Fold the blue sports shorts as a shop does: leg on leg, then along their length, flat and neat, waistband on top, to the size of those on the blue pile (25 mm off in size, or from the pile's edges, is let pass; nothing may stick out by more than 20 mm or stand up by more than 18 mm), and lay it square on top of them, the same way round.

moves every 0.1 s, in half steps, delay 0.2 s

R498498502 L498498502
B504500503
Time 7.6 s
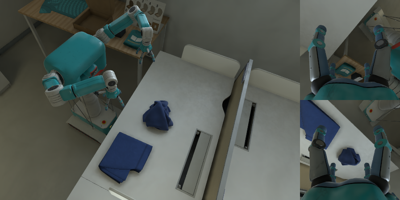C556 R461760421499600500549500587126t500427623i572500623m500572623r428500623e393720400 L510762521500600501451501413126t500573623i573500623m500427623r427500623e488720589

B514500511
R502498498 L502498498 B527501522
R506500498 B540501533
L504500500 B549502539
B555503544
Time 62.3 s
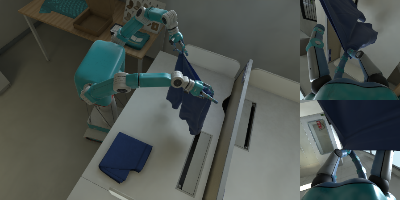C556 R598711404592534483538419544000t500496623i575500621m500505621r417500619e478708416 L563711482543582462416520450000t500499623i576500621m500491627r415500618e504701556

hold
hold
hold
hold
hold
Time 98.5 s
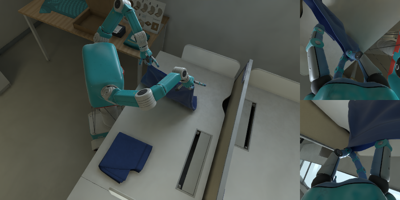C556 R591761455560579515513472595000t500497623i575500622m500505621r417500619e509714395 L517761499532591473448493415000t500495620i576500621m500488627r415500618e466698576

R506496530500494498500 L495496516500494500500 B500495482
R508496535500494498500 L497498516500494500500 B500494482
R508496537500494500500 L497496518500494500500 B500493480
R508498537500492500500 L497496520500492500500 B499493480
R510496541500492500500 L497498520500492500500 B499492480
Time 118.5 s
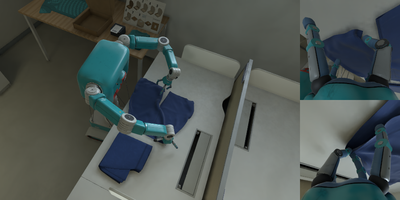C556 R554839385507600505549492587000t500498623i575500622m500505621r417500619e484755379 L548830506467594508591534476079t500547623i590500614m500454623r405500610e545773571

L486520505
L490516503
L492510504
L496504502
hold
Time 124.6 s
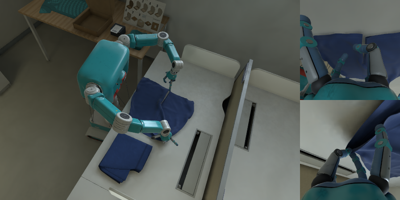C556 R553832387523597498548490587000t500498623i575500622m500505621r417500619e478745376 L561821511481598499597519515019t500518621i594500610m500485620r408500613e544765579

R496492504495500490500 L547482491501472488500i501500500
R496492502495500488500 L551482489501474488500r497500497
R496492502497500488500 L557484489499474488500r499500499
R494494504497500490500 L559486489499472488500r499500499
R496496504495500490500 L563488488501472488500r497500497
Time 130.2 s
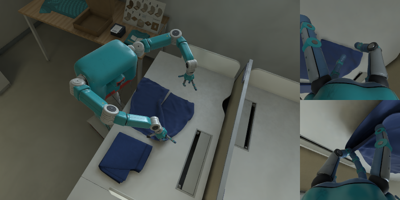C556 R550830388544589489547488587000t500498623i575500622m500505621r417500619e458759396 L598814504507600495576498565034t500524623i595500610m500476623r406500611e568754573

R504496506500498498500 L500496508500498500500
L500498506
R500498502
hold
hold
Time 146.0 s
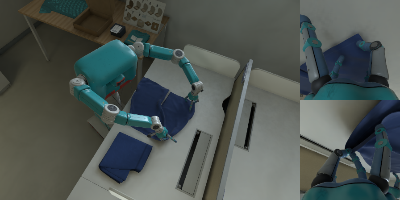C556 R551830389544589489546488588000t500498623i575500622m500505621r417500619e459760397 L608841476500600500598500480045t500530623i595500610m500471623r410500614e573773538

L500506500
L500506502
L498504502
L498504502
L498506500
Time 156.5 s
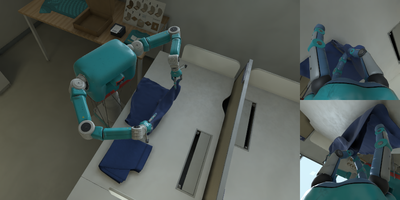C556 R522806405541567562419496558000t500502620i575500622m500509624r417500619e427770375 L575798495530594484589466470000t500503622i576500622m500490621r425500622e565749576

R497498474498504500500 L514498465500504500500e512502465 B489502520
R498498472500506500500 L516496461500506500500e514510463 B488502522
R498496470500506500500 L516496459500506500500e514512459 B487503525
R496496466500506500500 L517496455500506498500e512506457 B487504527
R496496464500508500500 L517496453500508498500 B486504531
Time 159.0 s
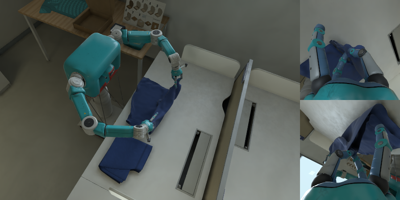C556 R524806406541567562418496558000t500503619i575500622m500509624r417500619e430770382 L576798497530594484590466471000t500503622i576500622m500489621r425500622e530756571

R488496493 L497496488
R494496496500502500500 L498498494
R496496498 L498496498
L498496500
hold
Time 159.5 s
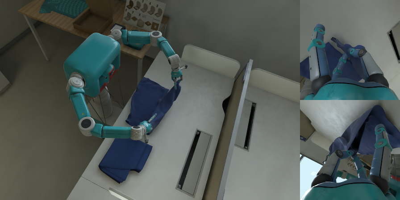C556 R521806404542567561420496560000t500503619i575500622m500509624r417500619e426770380 L576798493530594484589466469000t500503622i576500622m500489621r425500622e529756568

L498496500500502500500
L498496500500500500500 B500500500
hold
hold
hold
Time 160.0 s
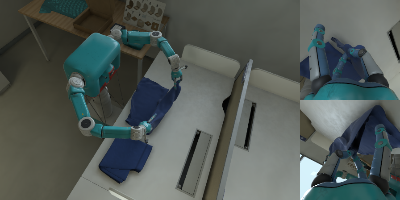C556 R521806404542567561420496560000t500503619i575500622m500509624r417500619e426770380 L576798493530594484589466469000t500503622i576500622m500489621r425500622e529756567

R494494502498496498500 L494488504
R488490505496492496500 L492480508500500502500
R481488509496488494500 L485470513
R479488511494486492500 L479468517502500504500
R473492513493484490500 L475474519
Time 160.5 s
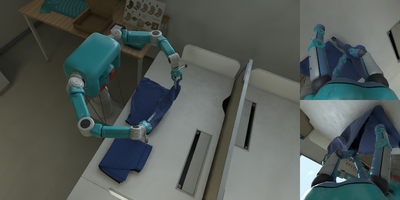C556 R519804405541567562417500555000t500503619i575500622m500509624r417500619e425769379 L574795495529594483589467470000t500503622i576500622m500489621r425500622e529754569

R469494516493482490500 L471482520502502502500
R467496518491480487500 L467492522
R469498520491480487500t500523478 L464498526502502500500
R467502518491482487500 L460500526502504500500
R467502518491482487500t500522479m500458455 L458502526
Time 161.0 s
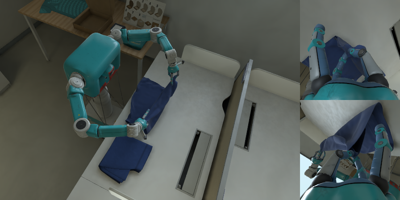C556 R511804409537568563409513540000t500504618i575500622m500510624r417500619e419769377 L566792500527595485589469468000t500503622i576500622m500489621r425500622e529752577

R469504516491484487500 L460506526500502500500
R469506516491484485500 L463506524500502500500
R469508518491484485500 L465510524
R469508518491482485500 L463514524502502500500
R469510516491482485500 L465516522
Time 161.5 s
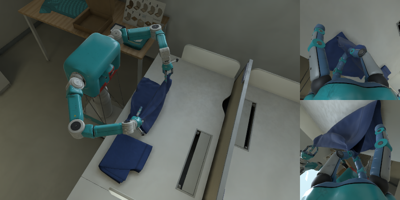C556 R504806414536569563407526525000t500505618i575500622m500510624r417500619e413769375 L556794506527595484589469466000t500503622i576500622m500489621r425500622e529753584

R469512516491484485500 L465518522
R469514516491484487500 L465522522500502500500
R471514516491484485500 L467522522
R473516515491484485500 L467526520
R473518515489482485500 L467528520502502500500
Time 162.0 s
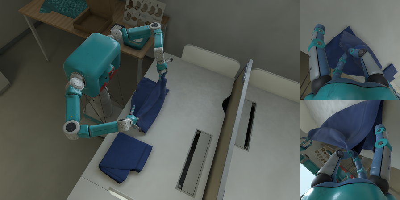C556 R495811419535569563409542505000t500505618i575500622m500510624r417500619e405771374 L546801513527595484588469464000t500503622i576500622m500489621r425500622e528755593

R475518515491484487500 L471528518
R477516513493486490500 L473528517
R481512509494490492500 L479522515
R488508505494492494500 L485514511500502500500
R494502504 L492506506
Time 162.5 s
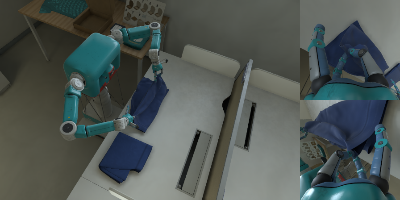C556 R489816422535570562415551489000t500505618i575500622m500510624r417500619e400772373 L539809517527595485588469463000t500503622i576500622m500490621r425500622e527759598

hold
hold
hold
hold
hold
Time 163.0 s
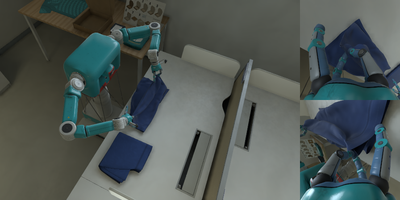C556 R488817422535571562416552487000t500505618i575500622m500510624r417500619e400772373 L538810518527595484587469463000t500503622i576500622m500490621r425500622e527759598

hold
R494500502498498498500 L496502504
R492506504496494494500 L490508505
R488510505494490492500 L486514507
R484512507493488490500 L483520509
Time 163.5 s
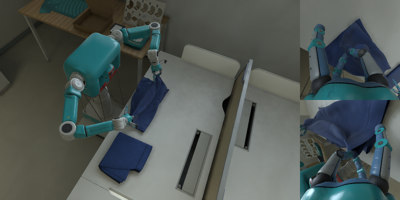C556 R488817423535571561417553486000t500505618i575500622m500510624r417500619e399772373 L537811518527595484587469462000t500503622i576500622m500490621r425500622e527759598

R483516509491486489500 L481524513
R481518509491484487500 L479524513
R481518509491482487500 L479526513502498500500
R482518507489482487500 L479526513
R484520507489484487500 L479526513
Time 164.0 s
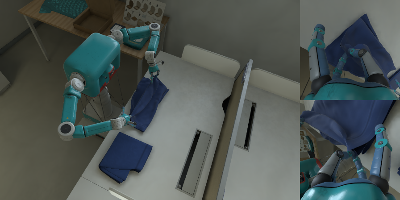C556 R484822425534572561426560471000t500505618i575500622m500510624r417500619e397774373 L532817521527595484587469463000t500503622i576500622m500490621r425500622e527762600

R484520507489484487500 L481526513e498508506
R486520507489482487500 L481526511
R486520507489482487500 L481526509
R486520507489484489500 L481528511
R486518505489484489500 L481526511
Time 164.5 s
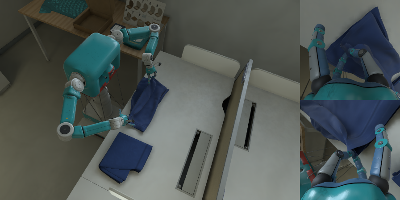C556 R479829427533574559441565451000t500505618i575500622m500510624r417500619e394777373 L527826524527595485588469463000t500503622i576500622m500490621r425500622e526767602

R488516505491484489500 L483522509
R490514503492486492500 L486520507
R492512504492488494500 L490516507
R494508504494492494500 L494510506
L496504504
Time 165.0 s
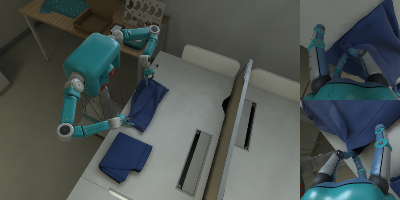C556 R477834428532576557453565440000t500505618i575500622m500510624r417500619e393778373 L523832526527595485588469463000t500503622i576500622m500489621r425500622e526770603

hold
hold
hold
R500492498500502502500 L504488498
R504486498502504502500 L508476494
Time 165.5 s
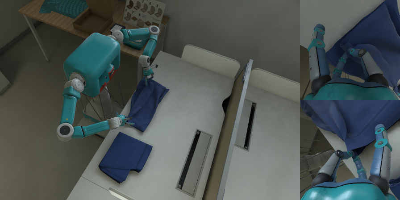C556 R476835428532576556456565437000t500505618i575500622m500510624r417500619e393779373 L523834526527595485588469463000t500503622i576500622m500489621r425500622e526771603

R506478496504506504500 L517466491
R508474494504508506500 L521458489
R512470493506510506500 L527454485500502500500
R515468491506510506500 L531452484
R517466491506510506500e512484499 L531452482
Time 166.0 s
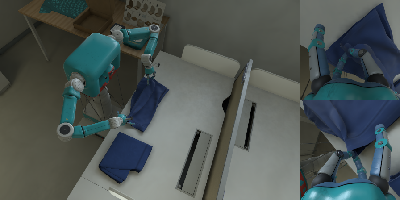C556 R478830427532576557450564442000t500505618i575500622m500510624r417500619e394777373 L527826524527595485588469463000t500503622i576500622m500489621r425500622e526768603

R519466491508510506500 L531452480e503470482
R519468489508512508500 L535454478e505474482
R519470489507514510500 L537456478e503482482
R521470487509516511500 L537460478500498502500e505490482
R525464487510516509500 L541456476e505480478
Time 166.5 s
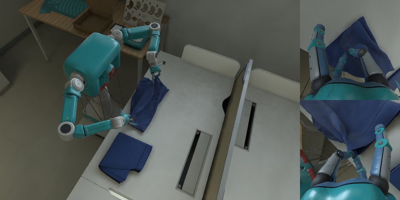C556 R484822424532574559438563453000t500505618i575500622m500510624r417500619e398774373 L538813518527595485587470462000t500503622i576500622m500489621r425500622e528760598

R523472487509514513500 L539466476
R527466483507514510500 L544462474
R525474485509514511500 L543470476
R527476485509516511500 L546472475498498498500
R531478484509516513500 L546478473
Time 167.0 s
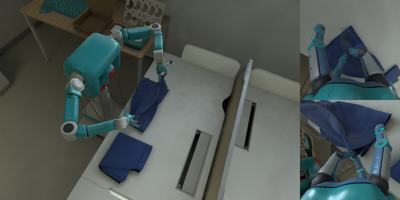C556 R491814420533573560428560467000t500505618i575500622m500511625r417500619e402772373 L549805511526595485588470463000t500503622i576500622m500489621r425500622e529757592

R533480482509518515500 L546480473
R535480480509518515500 L548482473500498500500
R535482480509518515500 L548484473
R535484480509516513500 L546488473
R533488482507514510500 L539490476
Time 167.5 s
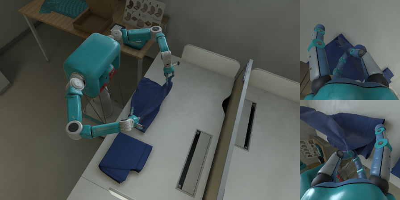C556 R501809415534572561415551487000t500505618i575500622m500511625r417500619e411772375 L563800503526595485589470465000t500503622i576500622m500489621r425500622e530756580

R525490485506512508500 L531492482498498498500
R517492491504508506500 L521494487
R508494494502504504500m500457454 L510496495
hold
hold
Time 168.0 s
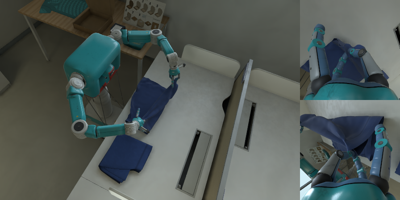C556 R508807411534571562411545497000t500505618i575500622m500511625r417500619e417772376 L571799498527595485589470465000t500503622i576500622m500489621r425500622e530756573

hold
hold
hold
hold
hold
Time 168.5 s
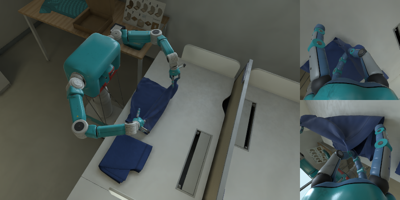C556 R508807411534571562411545497000t500505618i575500622m500511625r417500619e417772376 L571799498527595485589469466000t500503622i576500622m500489621r425500622e530756573

hold
hold
hold
hold
hold
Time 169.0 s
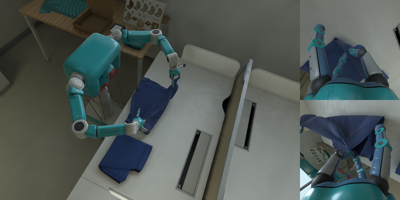C556 R508807411534571562411545497000t500505618i575500622m500511625r417500619e417772376 L571799498527595485589469466000t500503622i576500622m500489621r425500622e530756573

hold
R494498504500498498500 L492500504500500502500
R488500507498496496500 L485502509
R481500509496494492500 L477506515502502502500
R475502511495490490500 L469510518504502502500
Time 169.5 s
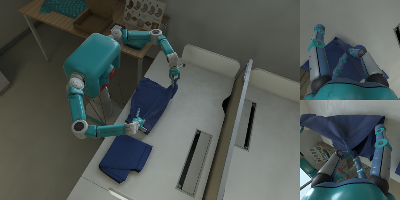C556 R507808412534571562412546496000t500505618i575500622m500511625r417500619e416772376 L570799499526595485589470466000t500503622i576500622m500489621r425500622e530756574

R471506514493488490500 L463514520504502504500
R471508516493486488500 L461514522
R469510516493484488500 L461512524502502502500
R469512516491484487500 L461510524502502504500
R469514516491484487500 L459510524
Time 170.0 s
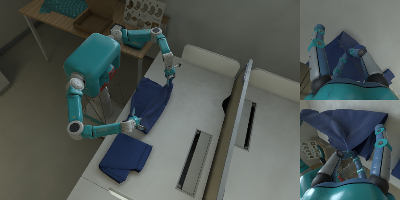C556 R500810416535571562418555482000t500505618i575500622m500511625r417500619e409773374 L560804504524596487589473463000t500503622i576500622m500489621r425500622e530758581

R469516518491484487500 L459510524502502502500
R469518516491484487500 L461514524504502502500
R471518516491486487500 L463516524
R473520517491486489500e482500499 L465520522502502504500
R473522515491486489500e484498499 L465522522
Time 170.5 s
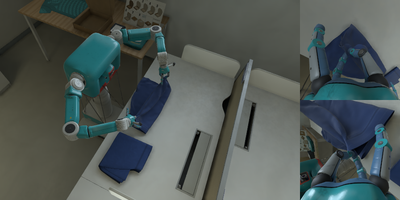C556 R492816420534572560429562466000t500505618i575500622m500511625r417500619e403774373 L550808511521597488589476462000t500503622i576500622m500489621r425500622e529759589

R473524513491486489500 L465526522502500502500
R473524513490486491500 L467528520502502502500
R475522511492486492500 L469528518502502504500
R479524511492486492500 L471530516504500504500
R481524511492488492500 L475532515504500504500
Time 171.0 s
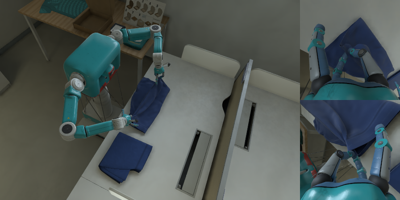C556 R486822423533574559440564453000t500505618i575500622m500511625r417500619e399774373 L541815516519598489589478460000t500502622i576500622m500489621r425500622e529761593

R481524509492490494500 L477534513502500504500
R483524509492490494500 L477538515502500504500
R486524507494490494500 L479538513502500504500
R486522507494490494500 L481538511502500504500
R488520505494492494500 L485534509502500504500
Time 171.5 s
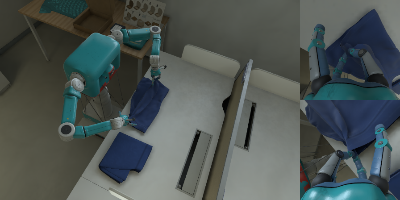C556 R481830426532575557451565442000t500505618i575500622m500510625r417500619e396777373 L534826520514599492590484460000t500502622i576500622m500489621r425500622e528767596

R492514504496494496500 L490526507502500502500
R494510502496496498500 L492518504502500502500
L494508502
R498500502 L498500502
hold
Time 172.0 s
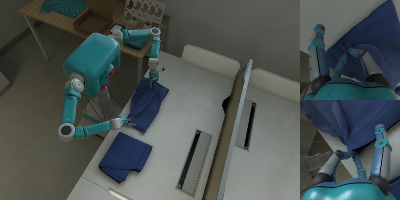C556 R479835427532576556456564437000t500505618i575500622m500511625r417500619e395779373 L532833521512599493590487460000t500502622i576500622m500489621r425500622e528771597

hold
hold
hold
hold
hold
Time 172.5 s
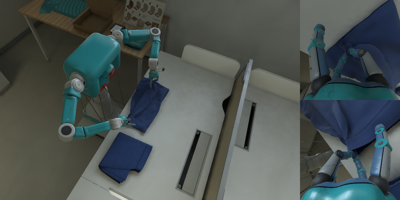C556 R479835427532576556456564437000t500505618i575500622m500511625r417500619e395779373 L532833521512599493590486460000t500502622i576500622m500489621r425500622e528771597

hold
hold
hold
hold
hold
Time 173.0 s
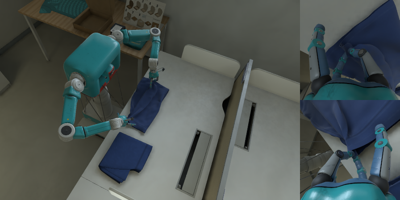C556 R479835427532576556456564437000t500505618i575500622m500511625r417500619e395779373 L532833521512599493590486460000t500502622i576500622m500489621r425500622e528771597

hold
Lt500478480i503500498m500533471r497500499
Lt500500494i510500494m500511491r488500494
Lt500521501i515500491m500486501r484500491
Lt500527501m500478502r486500491
Lt500528502i511500492m500473504r490500493
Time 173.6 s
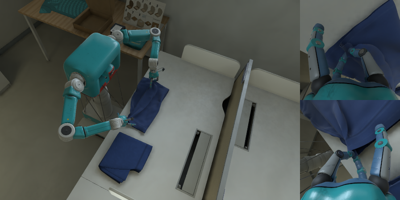C556 R479835427532576556456564437000t500505618i575500622m500511625r417500619e395779373 L532833521512599493590486460002t500506621i581500619m500491620r418500619e528771597

Lt500513501i508500494m500486502r494500494
Lt500503500
Lm500501500r497500497
Lm500501500
Lr497500497
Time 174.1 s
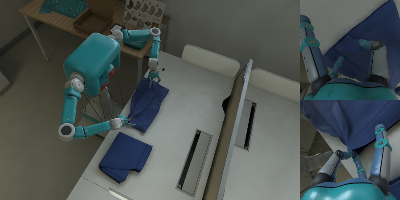C556 R479835427532576556456564437000t500505618i575500622m500511625r417500619e395779373 L532833521512599493590486460052t500533623i596500609m500468623r407500611e528771597

Lr497500497
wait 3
L498486500
L498472500
L498460500e500476498
L500454500e500470498
L504452496504500504500
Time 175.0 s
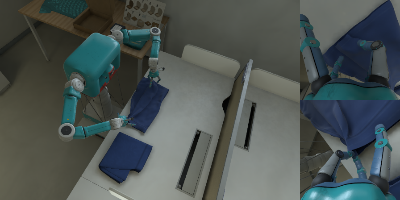C556 R479835427532576556456564437000t500505618i575500622m500511625r417500619e395779373 L532830521512599493590487460050t500532623i596500608m500468623r407500611e528768597

L509454490505502510500
L519460479505502512500
L528468472507500512500
L526478471507500510500
L519484477504500506500
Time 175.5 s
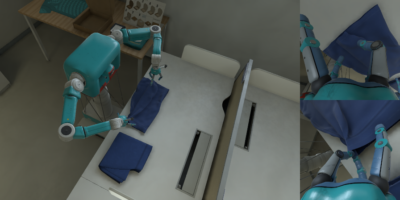C556 R479835427532576556456564437000t500505618i575500622m500511625r417500619e395779373 L535819518505600497591495458050t500532623i596500608m500468623r407500611e529763590

L511490489502500502500
hold
hold
hold
hold
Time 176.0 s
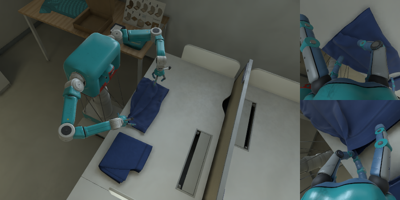C556 R479835427532576556456564437000t500505618i575500622m500511625r417500619e395779373 L539816514500600500591500458050t500532623i596500608m500468623r407500611e530762586

hold
hold
hold
hold
hold
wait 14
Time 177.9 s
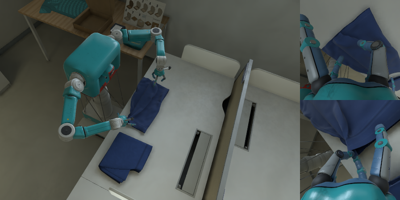C556 R479835427532576556456564437000t500505618i575500622m500511625r417500619e395779373 L539816514500600500591500458050t500532623i596500608m500468623r407500611e530762586

hold
hold
hold
hold
hold
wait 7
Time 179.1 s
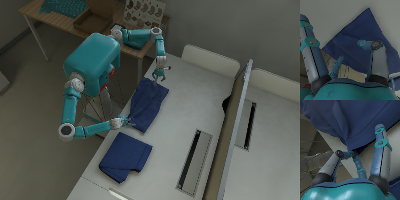C556 R479835427532576556456564437000t500505618i575500622m500511625r417500619e395779373 L539816514500600500591500458050t500532623i596500608m500468623r407500611e530762586

hold
hold
hold
hold
hold
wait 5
